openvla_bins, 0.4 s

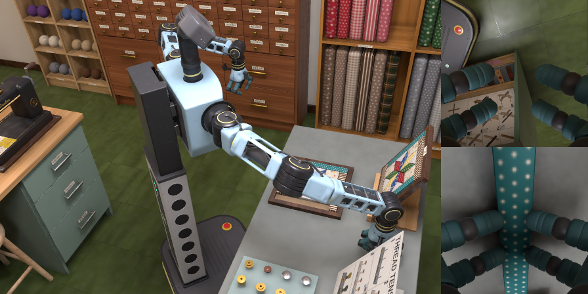R 508 340 1455, 9 76 64, -88 -24 41, 16, tips 19 -16 109, 19 17 109, -19 17 109, -19 -15 109. L 92 -249 2089, 9 76 64, 63 -55 55, 30, tips 19 23 109, 19 -23 109, -19 -23 109, -19 23 109. Base. Camera 1250, -10 -76 -64

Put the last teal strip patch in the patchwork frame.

100 103 116 125 102 105 2 128 129 127 128 126 127 128 126 127 128 130 127 128 128 128 128 128 128 68 128 128 128 128 128 128 128 128 128 128 128 128 128 128 128
